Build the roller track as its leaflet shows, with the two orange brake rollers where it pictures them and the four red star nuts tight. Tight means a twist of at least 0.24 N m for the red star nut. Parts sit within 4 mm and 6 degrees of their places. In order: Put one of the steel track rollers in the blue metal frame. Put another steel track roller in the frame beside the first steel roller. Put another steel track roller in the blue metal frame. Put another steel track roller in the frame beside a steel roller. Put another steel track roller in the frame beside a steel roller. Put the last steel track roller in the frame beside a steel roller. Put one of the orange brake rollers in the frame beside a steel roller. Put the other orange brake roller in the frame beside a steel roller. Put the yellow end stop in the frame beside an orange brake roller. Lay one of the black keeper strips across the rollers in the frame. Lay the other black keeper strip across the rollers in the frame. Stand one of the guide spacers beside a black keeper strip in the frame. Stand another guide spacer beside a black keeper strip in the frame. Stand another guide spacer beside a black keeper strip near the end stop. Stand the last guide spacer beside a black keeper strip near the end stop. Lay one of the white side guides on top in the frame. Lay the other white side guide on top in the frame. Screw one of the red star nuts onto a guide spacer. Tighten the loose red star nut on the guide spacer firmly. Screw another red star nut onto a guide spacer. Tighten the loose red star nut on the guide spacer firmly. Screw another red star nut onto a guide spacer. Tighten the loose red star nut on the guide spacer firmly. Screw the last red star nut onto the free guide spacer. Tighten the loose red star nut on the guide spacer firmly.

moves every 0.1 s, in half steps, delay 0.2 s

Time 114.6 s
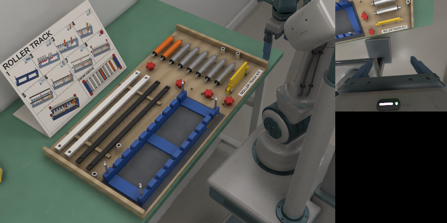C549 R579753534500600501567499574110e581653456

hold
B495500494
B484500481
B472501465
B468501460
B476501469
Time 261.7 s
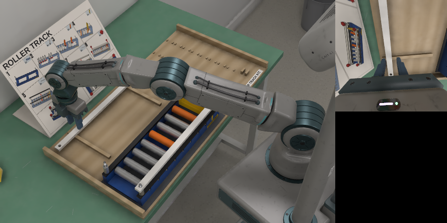C549 R411799498500600500581500441030e493723472

R500498500
hold
hold
hold
hold
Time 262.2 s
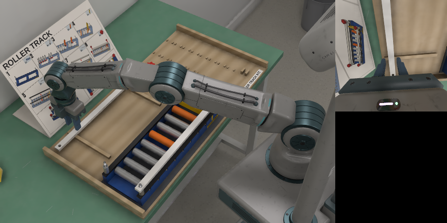C549 R410800499500600500581501441030e493726472

hold
R516500521
R533500545
R548498569
R554500577
R560504580
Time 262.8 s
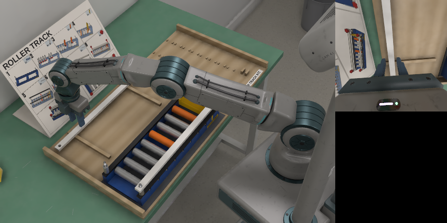C549 R414800504500600501581501441030e494723474

R560510580
R550524568
R536540550
R518544527
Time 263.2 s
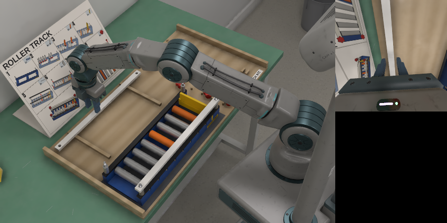C549 R426801520499600500581501441030e499714481

R507538509
R500522500
R500510500
R500500500
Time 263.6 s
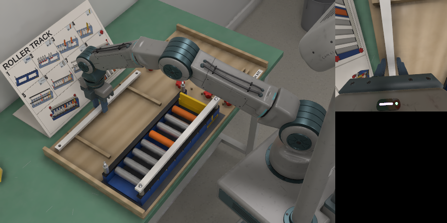C549 R429809525500600500581501441030e500716485

hold
hold
R500500500500500500470
hold
hold
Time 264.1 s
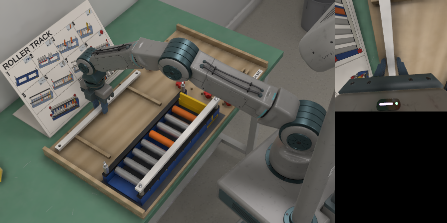C549 R429810525500600501581501441030e500717485

hold
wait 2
R516474488
R536450475
R560436456501500502500
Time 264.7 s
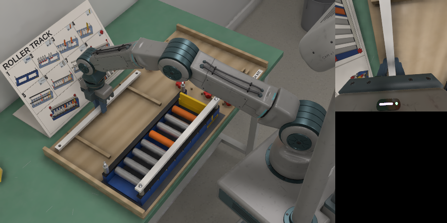C549 R429810525500600501581501441019e500717485

R578444444
R588448437
R589448436500500500500
R589448436
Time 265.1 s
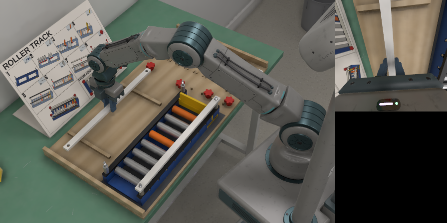C549 R441799516499600501581502441019e507699479

R588450437
R589452439500500500500
R586458441
R569476452
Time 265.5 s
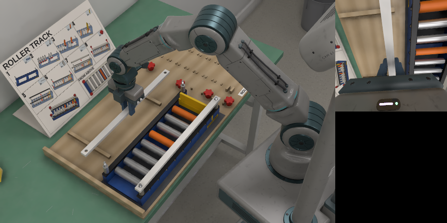C549 R459789503498600501581502441019e520679470

R547496466
R524506482
hold
hold
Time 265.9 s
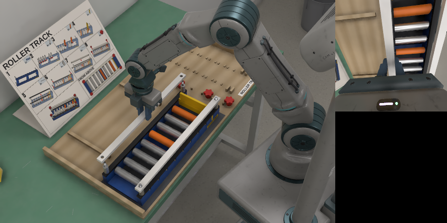C549 R471785494498600501581503441019e532669464

hold
hold
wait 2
R500506500499500498500
R500514500
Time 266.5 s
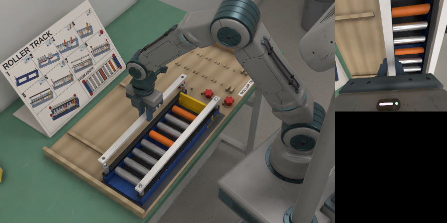C549 R472785493498600501581502441019e532669463

R500522500499500496500
R501524502
R500528500500500500500
R500530500
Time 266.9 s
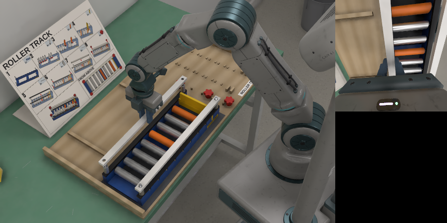C549 R472789493500600500581500441019e530670464

R500520500
hold
hold
R500502500500500500514
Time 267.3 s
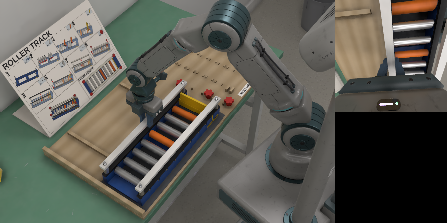C549 R472793493499600500581501441019e527672465

R500502500500500500511
R501496502500498500500
R505468504500496500500
R513442510500486500500
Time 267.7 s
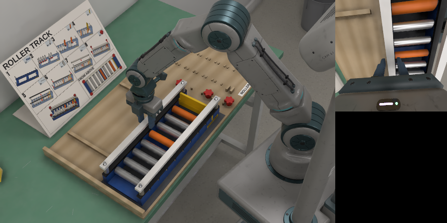C549 R472793493499600500581501441030e527673465

R540448535500456500500
R568474559500424500511
R587498577500406500500
R590506577500402500500
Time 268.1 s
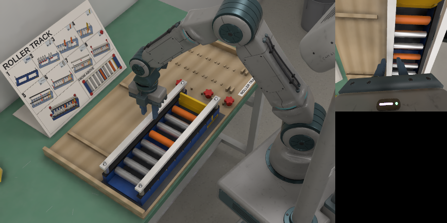C549 R477785498499600501591501458033e533668465

R589510575500402500500
R587510577500402500500
R588510578500400500500
R590512577502400499500
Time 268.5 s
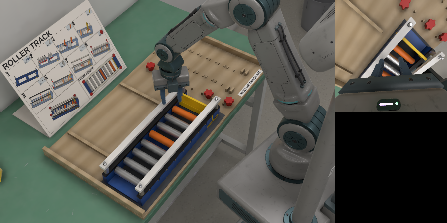C549 R493786511499600501599501516041e544665475

R587516577502400499500
R586524575500402500500
R582540570499408498500
R572554560500420500500
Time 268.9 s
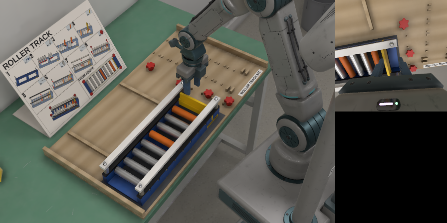C549 R512789528499600501560500580041e554665485

R546560540502446499500
R524554522502472499500
R508534507502488499500
hold
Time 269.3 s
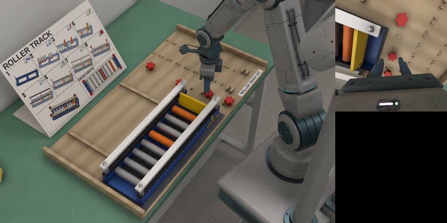C549 R525799539500600500516500599041e560669498

hold
R500498500
hold
hold
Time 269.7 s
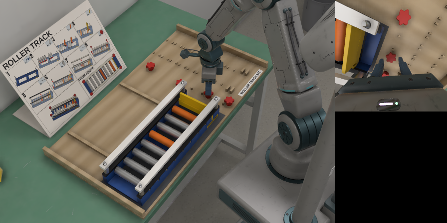C549 R526802539500600501513499599041e559672501

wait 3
R500518500
R500534500
R500544500
R500536500
